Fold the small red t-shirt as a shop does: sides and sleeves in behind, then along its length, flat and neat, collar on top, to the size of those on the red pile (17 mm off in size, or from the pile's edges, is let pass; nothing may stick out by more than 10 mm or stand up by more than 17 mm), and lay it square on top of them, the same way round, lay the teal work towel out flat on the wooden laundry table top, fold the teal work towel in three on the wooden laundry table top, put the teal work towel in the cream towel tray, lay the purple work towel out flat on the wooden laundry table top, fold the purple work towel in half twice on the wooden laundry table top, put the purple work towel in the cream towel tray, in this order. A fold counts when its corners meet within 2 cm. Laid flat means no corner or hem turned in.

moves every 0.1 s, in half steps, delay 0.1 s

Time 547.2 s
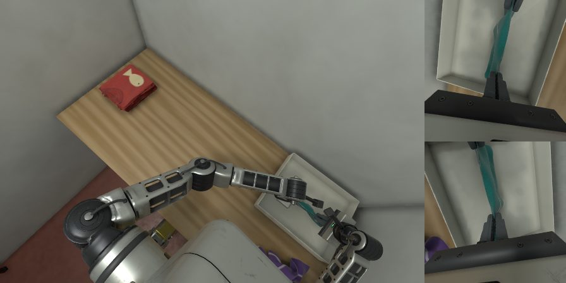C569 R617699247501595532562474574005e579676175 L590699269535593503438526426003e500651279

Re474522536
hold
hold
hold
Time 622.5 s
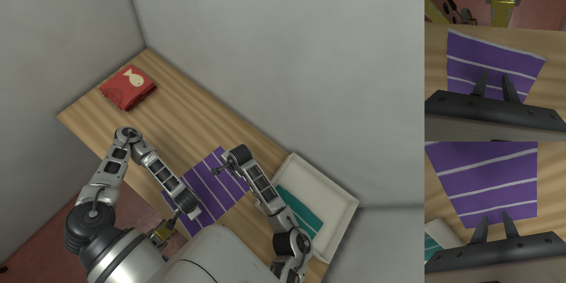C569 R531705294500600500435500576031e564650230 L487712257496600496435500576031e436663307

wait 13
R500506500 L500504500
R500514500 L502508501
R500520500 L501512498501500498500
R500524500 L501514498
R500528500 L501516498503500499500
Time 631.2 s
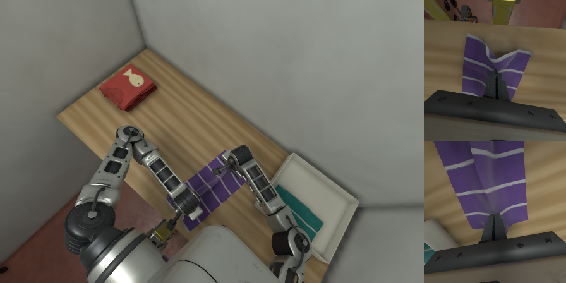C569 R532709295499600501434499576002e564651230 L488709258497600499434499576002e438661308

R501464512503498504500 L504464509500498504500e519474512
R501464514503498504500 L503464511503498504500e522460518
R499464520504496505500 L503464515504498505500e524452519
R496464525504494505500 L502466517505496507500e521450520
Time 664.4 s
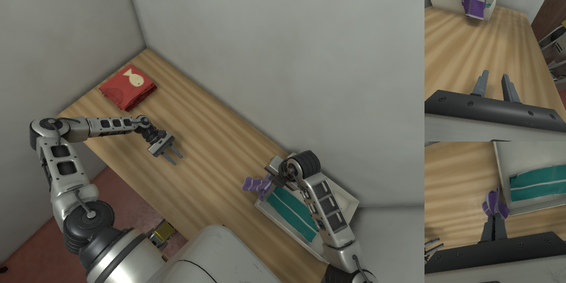C569 R565674280500600501577500436004e587630212 L476710303567550445437500423030e393637301

R487530511498500499500
R484526514497500496500
R481524515497500494500
R480522517497500494500
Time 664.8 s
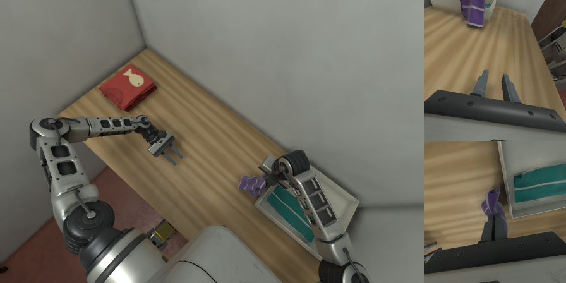C569 R562681282501600499577498436004e585632215 L476710303567550445437500423030e393637301

R480522517497500496500
R481522515497500496500
R481520515497500496500
R481518515497500496500
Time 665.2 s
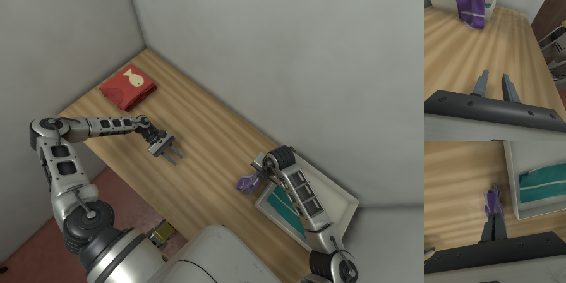C569 R557686286505600497577494436004e581634220 L476710303567550445437500423030e393637301

R484518514
R485518512498500499500
R487516511499502497500
R487512511499502497500
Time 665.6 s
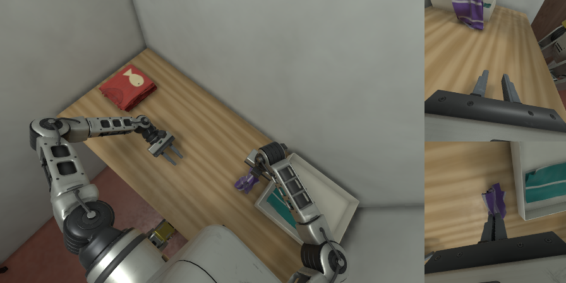C569 R554690289507600495577492437004e577636225 L476710303567550445437500423030e393637301

R488510510498500499500
R490508506
R495504504
hold
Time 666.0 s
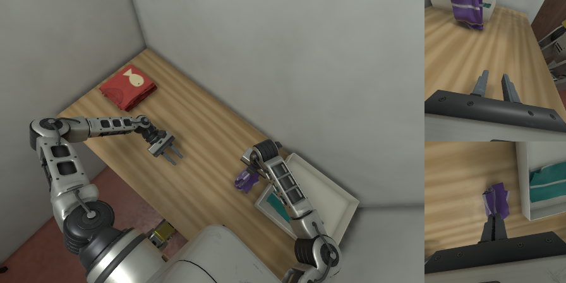C569 R551693291508600494577490436004e574636227 L476710303567550445437500423030e393637301

R500500500
hold
R500498500
R502490501500498500500
R504480502503494504500
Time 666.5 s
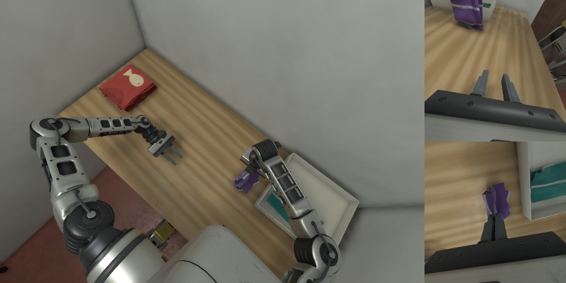C569 R551692291508600494577490437004e573637227 L476710303567550445437500423030e393637301

R505472503504492505500
R505470503504492505500
R505468503503490506500
R504468505503490506500
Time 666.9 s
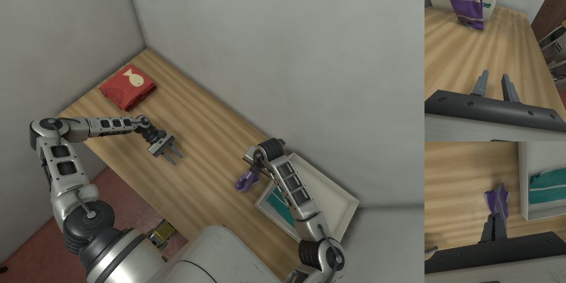C569 R552687291505600497581494441004e575634226 L476710303567550445437500423030e393637301

R506470505503488506500
R505474507504484505500
R505478507503478504500
R504480509502474501500
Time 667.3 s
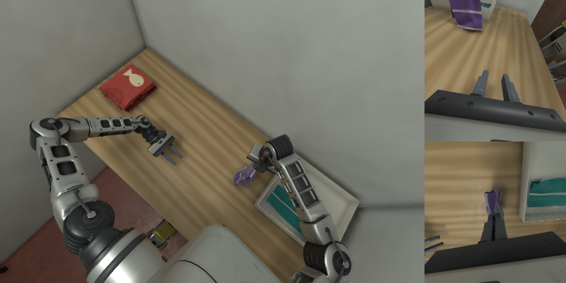C569 R553680293501600500587500451004e577632225 L476710303567550445437500423030e393637301

R505480512501470498500
R502482513501468498500
R501484514501468498500
R502484517502468496500
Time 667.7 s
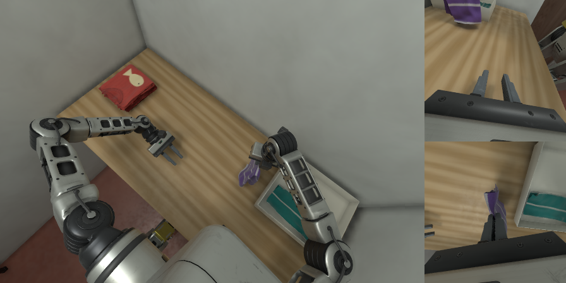C569 R554677295501600501595499469004e576629226 L476710303567550445437500423030e393637301

R501484519502466496500
R500486518501466498500
R501488519503466499500
R501490519503464499500
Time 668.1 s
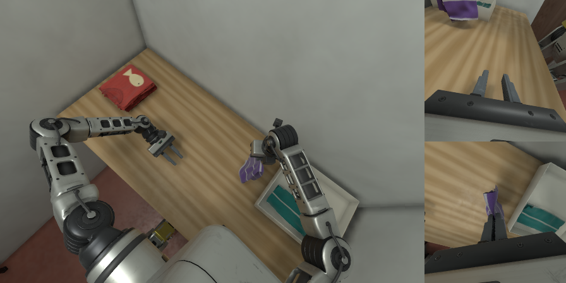C569 R554673299503600503600497496004e573626229 L476710303567550445437500423030e393637301

R501494519502464496500
R502496517502466496500
R504496518502466496500
R504498518500466496500
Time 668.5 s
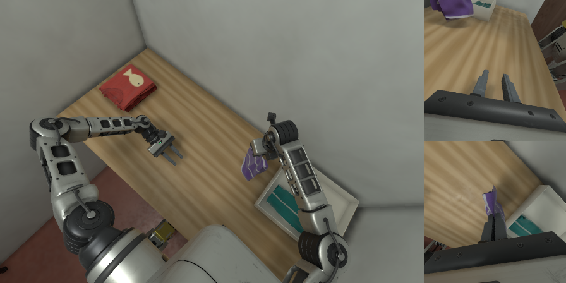C569 R555672303504600505597495522004e571625231 L476710303567550445437500423030e393637301

R502498517501468494500
R502498517503470495500
R505498516502470496500
R506500514500470496500
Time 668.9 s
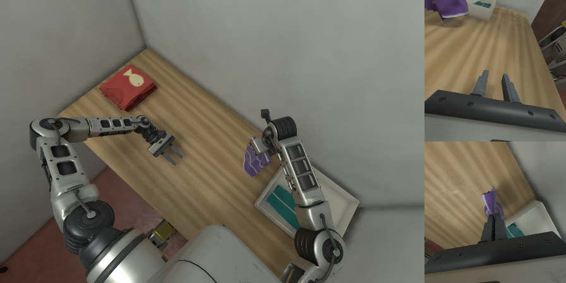C569 R555671306506600507590492543004e568624233 L476710303567550445437500423030e393637301

R503500515500472496500
R501498514502474496500
R502498513502476496500
R505500512500478496500
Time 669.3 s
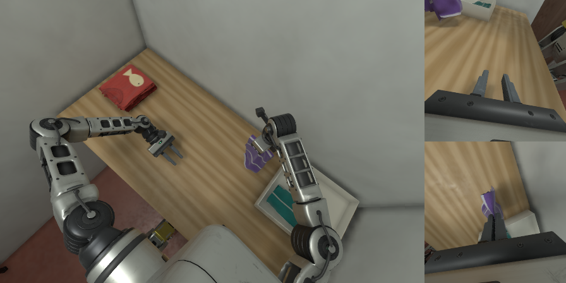C569 R556671310507599509579489561004e566623234 L476710303567550445437500423030e393637301

R502500513500480496500
R501500512501482498500
R503500508501484498500
R503500506501486498500
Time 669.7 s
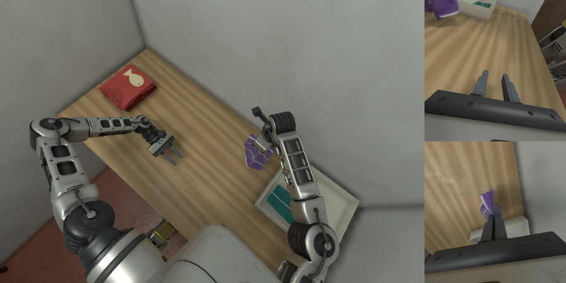C569 R557671312508599510567487573004e564623236 L476710303567550445437500423030e393637301

R500506504
R496514498
R494520495
R495522493
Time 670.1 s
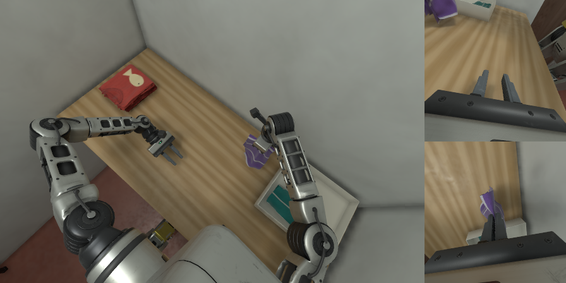C569 R557673313509599511564486576004e564623236 L476710303567550445437500423030e393637301

R494522490
R492522489500498500500
R489520487
R488520485
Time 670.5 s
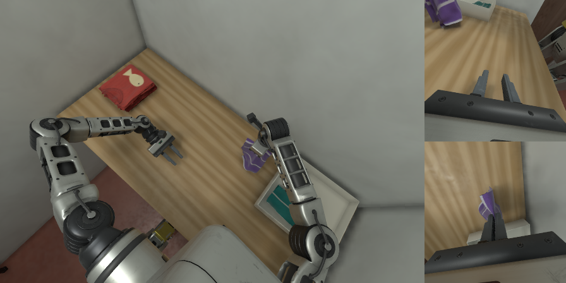C569 R555678311509599511563486576004e566626235 L476710303567550445437500423030e393637301

R485518481
R483518477499500502500
R478516473497500501500
R476516472496500503500
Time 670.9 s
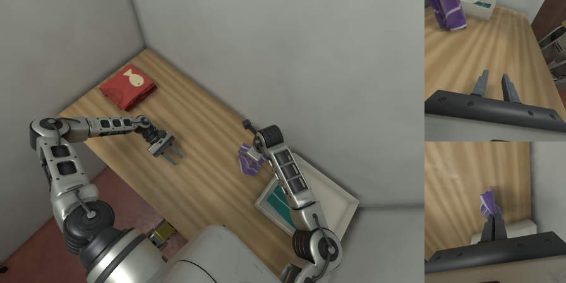C569 R552682306508599511563486576004e569628232 L476710303567550445437500423030e393637301

R476514472
R476514472
R475514471497500501500e510516489
R476514469496500503500
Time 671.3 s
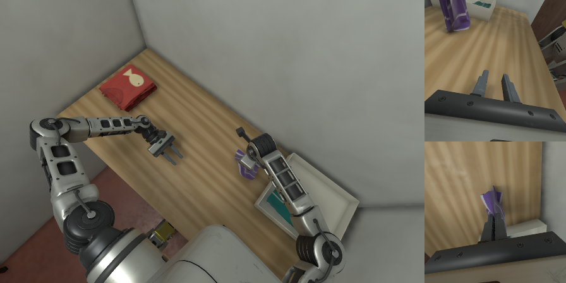C569 R546685300507599510563488576004e572630230 L476710303567550445437500423030e393637301

R476514469
R476512469
R475512471496500503500
R475512471
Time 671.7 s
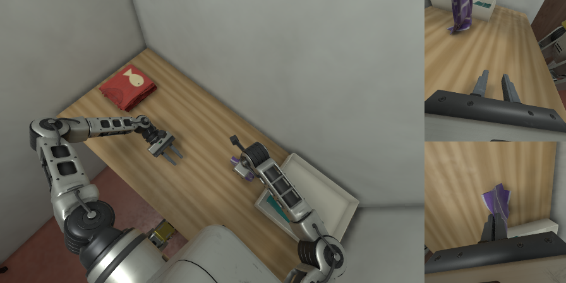C569 R542688294506599509564489576004e574633227 L476710303567550445437500423030e393637301

R475512471
R476512472497500501500
R478512473
R480510474496498503500
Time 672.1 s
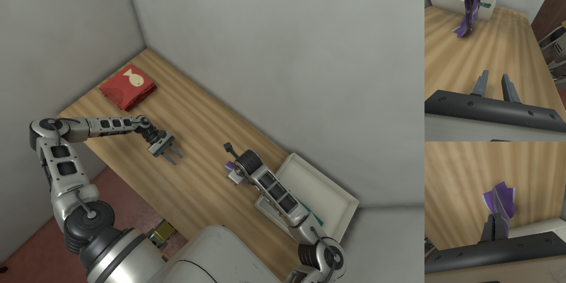C569 R536691287505600506564492576004e575635226 L476710303567550445437500423030e393637301

R480510474
R479510475499500502500
R482508479
R485508481499500502500
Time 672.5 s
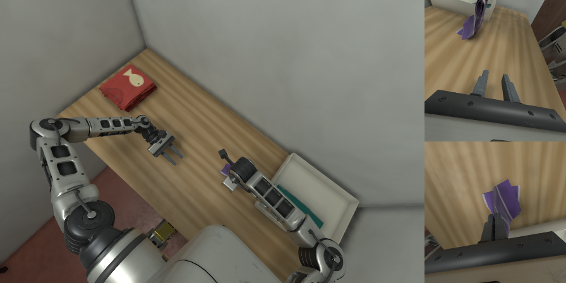C569 R531693282504600505564493577004e576637225 L476710303567550445437500423030e393637301

R485508481
R486506484497500501500
R487506486
R489506487
